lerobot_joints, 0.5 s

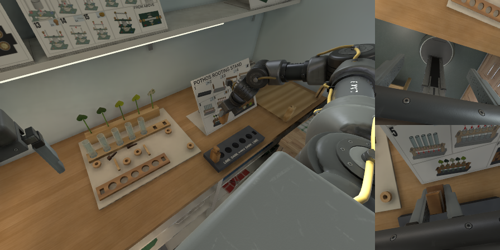R joints 92 81 -116 97 -43 -11 -72, 487 -593 1039, 42 -4 -91, -9 -100 0, 23. L joints 145 12 -113 121 -51 40 -157, 380 75 1348, 0 0 -100, 0 -100 0, 110. Torso joints 920. Base. Head -40 46. Camera 112 -52 1617, 53 -45 -72, -64 -77 0
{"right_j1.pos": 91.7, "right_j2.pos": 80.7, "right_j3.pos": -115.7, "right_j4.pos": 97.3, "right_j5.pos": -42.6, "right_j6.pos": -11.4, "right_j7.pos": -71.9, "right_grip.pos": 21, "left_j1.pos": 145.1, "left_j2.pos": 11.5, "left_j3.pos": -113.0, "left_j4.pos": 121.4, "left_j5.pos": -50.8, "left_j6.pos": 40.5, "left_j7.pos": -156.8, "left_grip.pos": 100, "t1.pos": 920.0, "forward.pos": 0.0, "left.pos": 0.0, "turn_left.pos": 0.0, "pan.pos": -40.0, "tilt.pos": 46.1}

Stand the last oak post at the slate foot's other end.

{"right_j1.pos": 88.3, "right_j2.pos": 93.5, "right_j3.pos": -115.4, "right_j4.pos": 90.5, "right_j5.pos": -38.1, "right_j6.pos": -0.9, "right_j7.pos": -88.8, "right_grip.pos": 9, "left_j1.pos": 145.2, "left_j2.pos": 11.5, "left_j3.pos": -113.0, "left_j4.pos": 121.4, "left_j5.pos": -50.8, "left_j6.pos": 40.5, "left_j7.pos": -156.8, "left_grip.pos": 100, "t1.pos": 920.0, "forward.pos": 0.0, "left.pos": 0.0, "turn_left.pos": 0.0, "pan.pos": -40.0, "tilt.pos": 46.1}
